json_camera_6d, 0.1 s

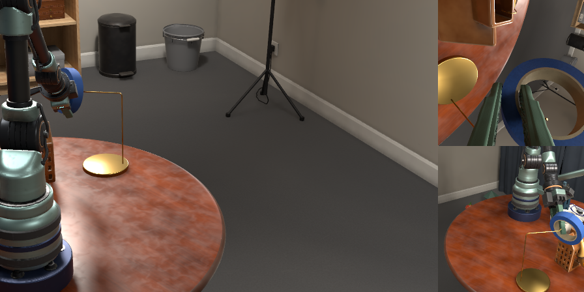R -373 -93 1697, -3 27 96, -22 -94 25, 21. Camera 858, 5 -90 -44
{"arm": {"position": [-0.373, -0.093, 1.697], "rotation": [-0.974, 0.208, -0.090, -0.224, -0.941, 0.254], "gripper": 0.021}}

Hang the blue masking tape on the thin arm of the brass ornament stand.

{"arm": {"position": [-0.367, -0.091, 1.697], "rotation": [-0.977, 0.203, -0.071, -0.215, -0.944, 0.251], "gripper": 0.000}}
